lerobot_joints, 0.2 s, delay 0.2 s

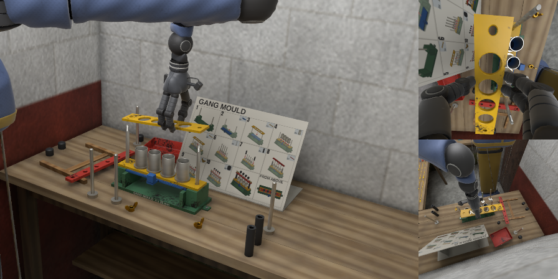R joints 93 44 -106 109 -74 -2 -32, 712 -231 234, 0 4 -100, -99 -11 0, 52, tips 0 -37 176, 15 38 178, -15 38 178. Torso joints 885. Base. Camera -565 -1238 860, 76 52 -39, 58 -81 6
{"j1.pos": 93.0, "j2.pos": 43.9, "j3.pos": -106.4, "j4.pos": 108.9, "j5.pos": -73.8, "j6.pos": -1.9, "j7.pos": -32.0, "grip.pos": 34, "thumb_x.pos": 0.0, "thumb_y.pos": -36.6, "thumb_z.pos": 175.9, "index_x.pos": 15.2, "index_y.pos": 37.6, "index_z.pos": 177.8, "middle_x.pos": -15.2, "middle_y.pos": 37.6, "middle_z.pos": 178.1, "t1.pos": 884.7, "forward.pos": 0.0, "left.pos": 0.0, "turn_left.pos": 0.0}

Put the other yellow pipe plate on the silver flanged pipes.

{"j1.pos": 97.0, "j2.pos": 47.5, "j3.pos": -111.2, "j4.pos": 110.6, "j5.pos": -71.9, "j6.pos": -0.3, "j7.pos": -34.3, "grip.pos": 24, "thumb_x.pos": 0.0, "thumb_y.pos": -9.1, "thumb_z.pos": 167.2, "index_x.pos": 15.2, "index_y.pos": 15.7, "index_z.pos": 172.9, "middle_x.pos": -15.2, "middle_y.pos": 15.8, "middle_z.pos": 172.7, "t1.pos": 887.0, "forward.pos": 0.0, "left.pos": 0.0, "turn_left.pos": 0.0}
